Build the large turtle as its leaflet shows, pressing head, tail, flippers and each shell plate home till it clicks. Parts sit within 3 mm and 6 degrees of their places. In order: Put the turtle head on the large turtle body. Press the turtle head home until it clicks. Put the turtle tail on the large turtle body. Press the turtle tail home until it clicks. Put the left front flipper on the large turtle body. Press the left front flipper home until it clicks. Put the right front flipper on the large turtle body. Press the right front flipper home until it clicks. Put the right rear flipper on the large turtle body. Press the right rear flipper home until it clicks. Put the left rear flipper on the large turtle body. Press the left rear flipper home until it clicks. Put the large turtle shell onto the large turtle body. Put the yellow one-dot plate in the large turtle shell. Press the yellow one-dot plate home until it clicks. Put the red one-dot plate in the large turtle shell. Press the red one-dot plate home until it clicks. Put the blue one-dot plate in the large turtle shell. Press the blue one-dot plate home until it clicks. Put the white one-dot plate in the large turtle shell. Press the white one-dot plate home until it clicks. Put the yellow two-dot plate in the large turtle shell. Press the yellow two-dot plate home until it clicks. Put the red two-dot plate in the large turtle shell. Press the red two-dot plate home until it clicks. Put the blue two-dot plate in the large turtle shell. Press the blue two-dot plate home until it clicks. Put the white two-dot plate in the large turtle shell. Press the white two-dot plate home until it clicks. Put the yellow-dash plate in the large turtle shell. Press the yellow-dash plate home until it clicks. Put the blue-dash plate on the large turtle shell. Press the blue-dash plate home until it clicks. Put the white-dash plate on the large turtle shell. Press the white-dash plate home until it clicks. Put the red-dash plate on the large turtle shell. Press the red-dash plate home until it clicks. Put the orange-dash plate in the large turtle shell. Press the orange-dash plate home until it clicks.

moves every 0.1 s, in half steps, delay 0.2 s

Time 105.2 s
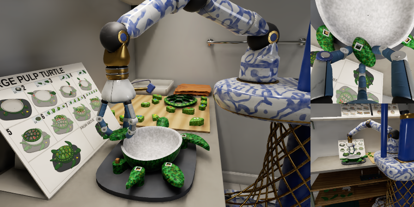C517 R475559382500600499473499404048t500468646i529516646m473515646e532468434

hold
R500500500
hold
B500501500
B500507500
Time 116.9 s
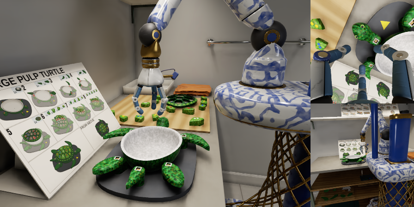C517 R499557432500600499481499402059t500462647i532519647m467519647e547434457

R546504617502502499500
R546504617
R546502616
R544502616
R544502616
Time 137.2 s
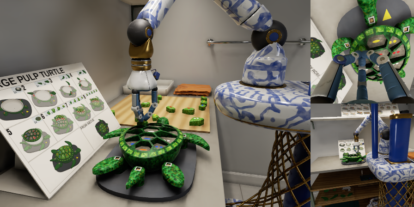C517 R490556405500600500552500415000t500491648i507502646m492503646e536443449

R499510503
R499490504
R499488503m506498498
Ri494498497
hold
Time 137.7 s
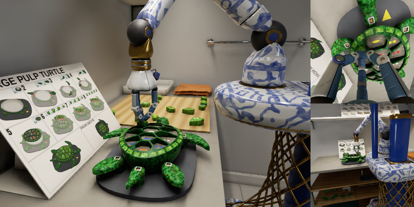C517 R490555405500600500552500414000t500492647i506503647m493503647e537442449

Rt500504498
R501496502i495498497
R502480508t500497499i502502499m499501499
R502466518500502500500t500484500i515509500m487508500
R505470547498510501500t500479500i523514500m479513500e526478534
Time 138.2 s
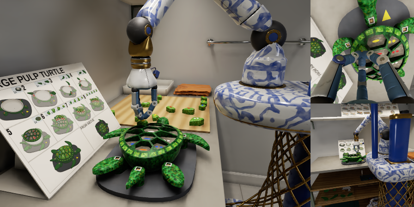C517 R490554405500600500552500415000t500491647i506503647m493503647e538441449

R508482575498520501500t500478500i521513500m480512500e529478545
R510498602498530501500
R512510616498538501500
R515516623498546501500t500498500i502501500
R515516625499550503500
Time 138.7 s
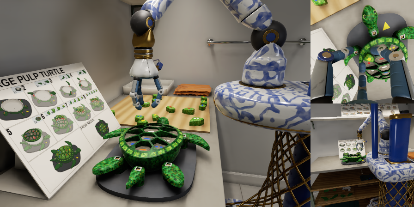C517 R491549420499600499541499409047t500468647i527516647m473515646e544436458

R513516624499554503500
R513516624496558501500
R513516624496560501500
R513516624496560501500
R513516624496560499500
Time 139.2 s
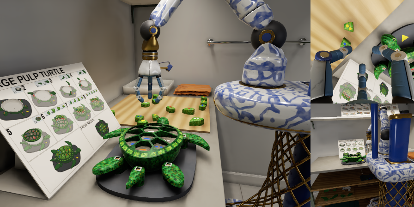C517 R494554452497600497495497400051t500466647i529517647m471517646e552433470

R512516622494562500500
R512516622494562500500
R514516622496562499500
R513518626496562499500
R513518624496560499500
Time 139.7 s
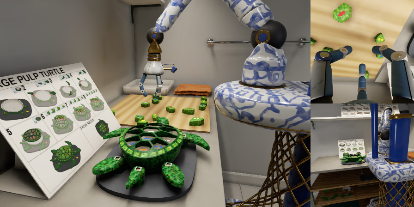C517 R497558488494600493439491421051t500466647i529517647m471517646e557438485

R513516624494556500500
R513516624494554500500
R513518624496550499500
R512518622496546499500
R512518616496540499500
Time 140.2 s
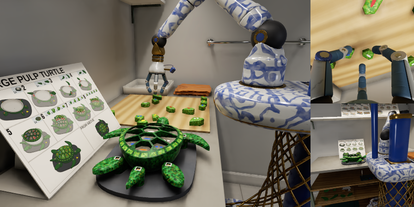C517 R501563520491599491408489463051t500466647i529517647m471517646e560448499

R512520603497532499500
R509526575499520498500
R503528543500510500500
R502520518
hold
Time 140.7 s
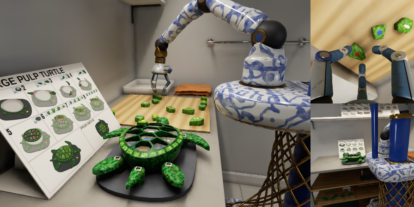C517 R503567545490599490401489490051t500466647i529517647m471517646e560459508

hold
hold
hold
R499512503
R500524506
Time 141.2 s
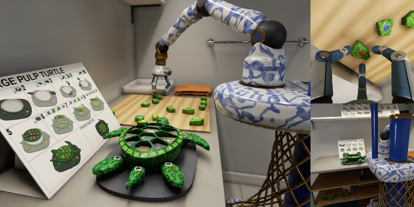C517 R503570547490599490401489491051t500466647i529517647m471517646e560462509

R502532506
R501530504
R500520500
R500508500
hold
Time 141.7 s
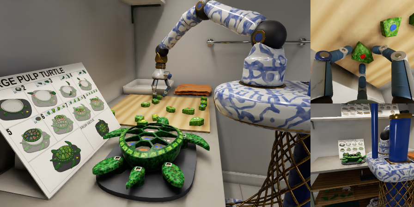C517 R503576548490599490401489491051t500466647i529517647m471517646e559467511

hold
Rt500503500i498498500m502499500
Rt500508500i493496500m507496500
Rt500504500i498499500m502499500
Rt500504499i494497499m505497499
Rt500502500i498499500m501499500
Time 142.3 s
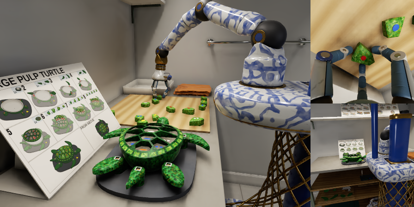C517 R503577548490599491401489491043t500470647i526515647m474515646e559467511

Rt500505500i496498500m503498500
Rt500499500i501500500m499501500
Rt500502499i496497498m504498499
Rt500505498i492495497m508495497
Rt500506498i492495497
R499496498t500506498i492496497
